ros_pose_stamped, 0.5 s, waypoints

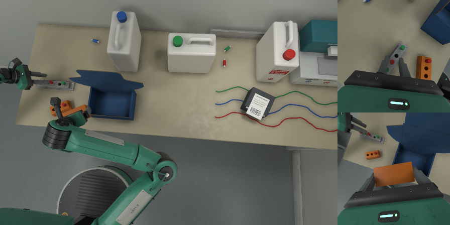R 557 -115 1082, 43 24 -87, 50 -86 1, 99. L 739 165 917, 28 -51 -81, -86 -50 1, 29. Base. Camera 454 -518 1883, 20 4 -98, 13 -99 -2
right_pose: {position: {x: 0.5568, y: -0.1149, z: 1.0816}, orientation: {x: -0.933, y: -0.253, z: -0.246, w: 0.062}}
right_gripper: {position: 0.0994}
left_pose: {position: {x: 0.7393, y: 0.1649, z: 0.9172}, orientation: {x: 0.827, y: -0.472, z: 0.261, w: 0.157}}
left_gripper: {position: 0.0291}
base: {forward: 0.0000, left: 0.0000, turn_left: 0.000}

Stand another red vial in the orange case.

right_pose: {position: {x: 0.5569, y: -0.1148, z: 1.0816}, orientation: {x: -0.933, y: -0.253, z: -0.246, w: 0.062}}
right_gripper: {position: 0.0850}
left_pose: {position: {x: 0.7392, y: 0.1643, z: 0.8719}, orientation: {x: 0.824, y: -0.477, z: 0.262, w: 0.157}}
base: {forward: 0.0000, left: 0.0002, turn_left: 0.000}
